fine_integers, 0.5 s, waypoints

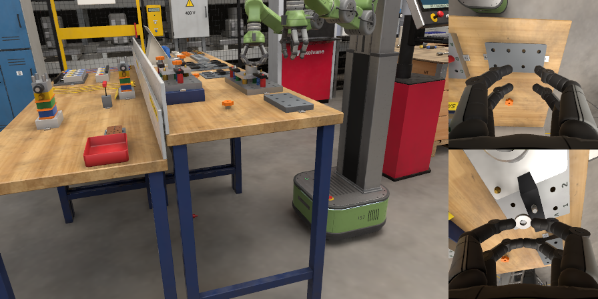R 569 114 992, 8 19 -98, -94 35 -1, 21, tips 18 -18 131, 18 19 131, -18 6 130, -18 -6 130. L 529 414 1070, -1 0 -100, 0 100 0, 36, tips 18 26 147, 18 -26 147, -18 -26 147, -18 26 147. Base. Camera 1121 1596 1225, -24 -90 -37, -96 27 -4
56944,11396,99219,-16920,24353,1654,2118,1841,-1815,13135,1842,1903,13118,-1842,556,13040,-1842,-588,13027,52882,41427,106986,64,-31365,8,3560,1821,2582,14698,1842,-2578,14670,-1842,-2584,14675,-1842,2572,14708,0,0,0

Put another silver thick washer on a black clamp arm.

54427,11355,99784,-20451,21432,2040,673,1841,-1121,12790,1842,817,12601,-1842,-338,12539,-1842,306,12528,52877,41391,107007,64,-31367,-7,3627,1822,2623,14722,1842,-2651,14702,-1842,-2618,14683,-1842,2605,14715,-2,2,2
